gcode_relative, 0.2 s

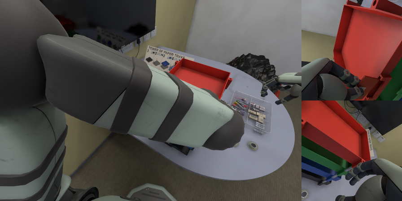R 479 -349 413, 0 0 -100, 77 64 0, 30, tips 13 18 105, 20 61 105, 5 61 105, -9 34 55. L 418 -32 373, 22 37 -90, -95 31 -10, 0, tips 13 -32 105, 21 -42 105, 6 -44 105, -8 -37 46. Base. Camera 131 13 707, 65 12 -75, 19 -98 0

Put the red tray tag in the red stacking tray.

T1 G91 G1 X-0.1 Y-0.5 Z-0.1 A0.0 B0.0 C0.0 S30.2
T2 G91 G1 X-1.5 Y-5.3 Z-1.6 A-1.2 B0.8 C0.0 S0.0
